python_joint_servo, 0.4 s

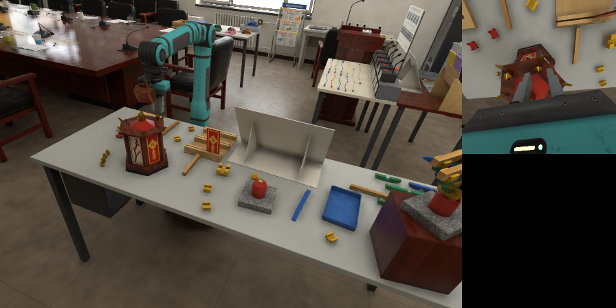R joints 13 -12 105 0 87 -1, 524 -105 1025, 0 0 -100, 20 98 0, 32. Camera 1557 223 1518, -83 0 -56, -5 100 7
arm.servo_j([0.225, -0.207, 1.827, 0.002, 1.517, -0.018])
arm.gripper.move(0.032)

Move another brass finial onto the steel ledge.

arm.servo_j([0.223, -0.205, 1.887, 0.002, 1.455, -0.017])
